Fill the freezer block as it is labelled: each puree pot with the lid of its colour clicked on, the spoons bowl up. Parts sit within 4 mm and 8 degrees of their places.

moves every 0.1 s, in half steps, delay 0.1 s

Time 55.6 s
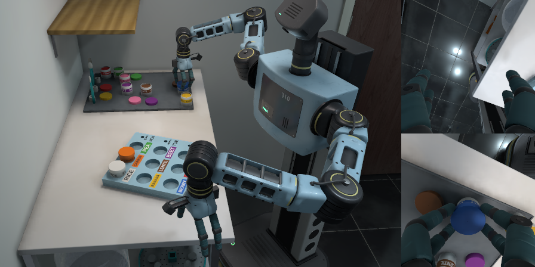C535 R486697630499600501548501412037t519474630i519526630m481528630r481472630e560624630 L503680405500600500452500588112t519566631i519434631m481434631r481566631e577642398

R499506504
hold
R500504503
hold
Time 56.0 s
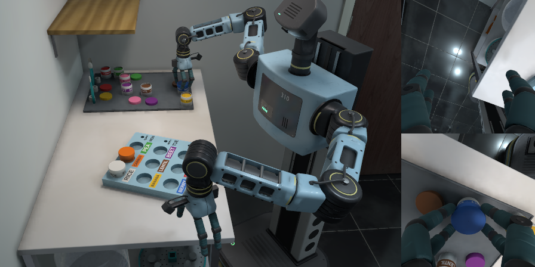C535 R486697630500600501548501412037t519474630i519527630m481528630r481472630e560624630 L503680405500600500452500588112t519566631i519434631m481434631r481566631e577642398

R500502503
R502500501
R502498501
R502498501500500500500
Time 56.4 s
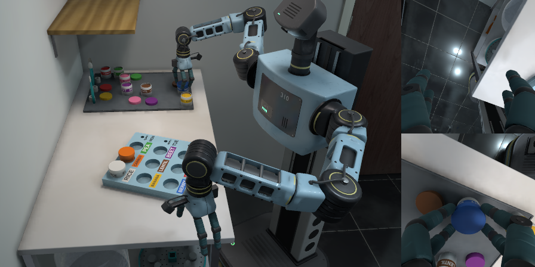C535 R486697630500600501548501412037t519474630i519527630m481529630r481472630e560624630 L503680405500600500452500588112t519566631i519434631m481434631r481566631e577642398

R502492501
R502484501
R503470500498500499500 L503500500
R503458500
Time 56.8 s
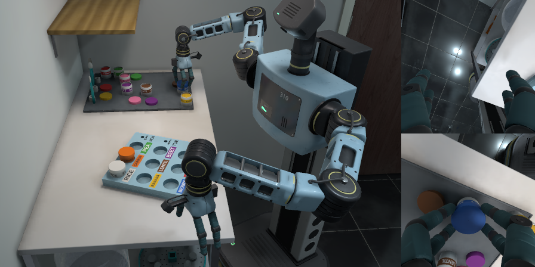C535 R486696631500600500548500412037t519474630i519527631m481529630r481472630e560624630 L503680406500600500452500588112t519566631i519434631m481434631r481566631e577642398

R501458498
R501466498
R503478500
hold
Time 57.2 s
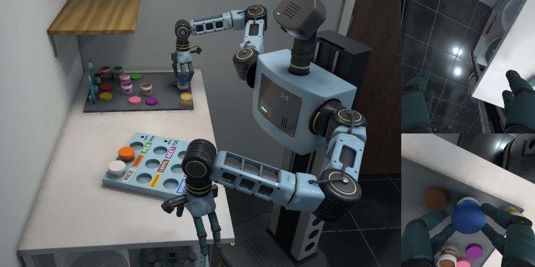C535 R485689631500600500548500412037t519474630i519527631m481529630r481472630e561623629 L503680406500600500452500588112t519566631i519434631m481434631r481566631e577642398

hold
hold
R492500491
R478500480
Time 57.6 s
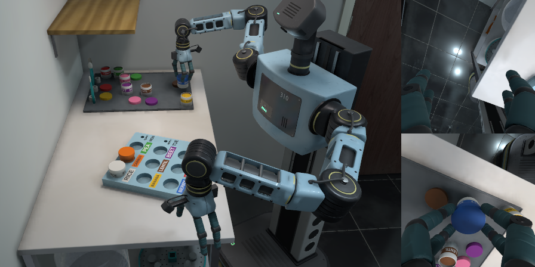C535 R485689631500600500548500412037t519474630i519527631m481529630r481472630e561622629 L503680406500600500452500588112t519566631i519434631m481434631r481566631e577642398

R459498455e459510511
R446498432500498503500
R448498404
R458498385
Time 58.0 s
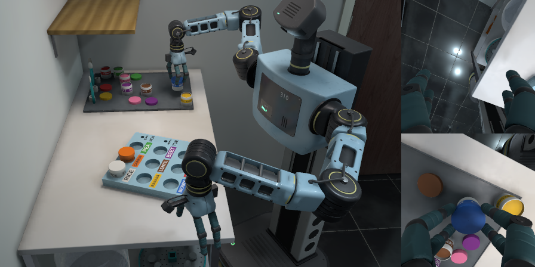C535 R478689623500600500548500413037t519474630i519527631m481529630r481472630e555623630 L503680406500600500452500588112t519566631i519434631m481434631r481566631e577642398

R470498373500498500500
R481498368e435514502
R488498366e430524501
R494498368499498502500
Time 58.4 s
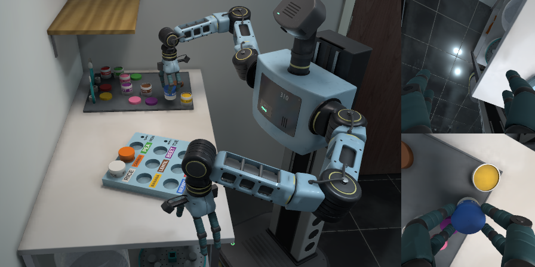C535 R473689601500600501549501413037t519474630i519527631m481529630r481472630e544624631 L503680406500600500452500588112t519566631i519434631m481434631r481566631e577642398

R498498366
R502500367497496500500
R505498367
R508498367
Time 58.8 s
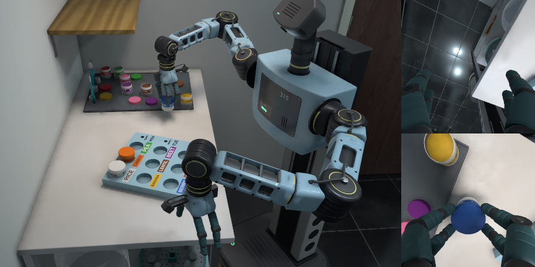C535 R472689578500600501551501414037t519474630i519527631m481529630r481472630e531629630 L503680406500600500452500588112t519566631i519434631m481434631r481566631e577642398

R509498365
R511500366499498502500
R512500367
R512498367
